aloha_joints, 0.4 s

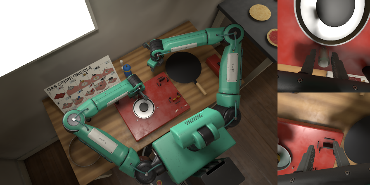R joints 123 33 -112 105 -64 80 -136, 539 -123 198, 0 1 -100, 37 -93 -1, 40. L joints 108 27 -106 115 -78 76 -95, 477 58 95, 0 0 -100, 0 100 0, 33. Torso joints 598. Base. Camera 73 235 1280, 33 -16 -93, -52 -85 -4
[1.892, 0.474, -1.854, 2.013, -1.367, 1.329, -1.666, 0.30, 2.142, 0.568, -1.950, 1.841, -1.121, 1.404, -2.375, 0.36, 0.598, 0.000, 0.000, 0.000]

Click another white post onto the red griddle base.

[1.918, 0.481, -1.831, 2.007, -1.328, 1.356, -1.681, 0.38, 2.041, 0.460, -2.002, 1.553, -1.142, 1.381, -2.354, 0.38, 0.599, 0.000, 0.000, 0.000]
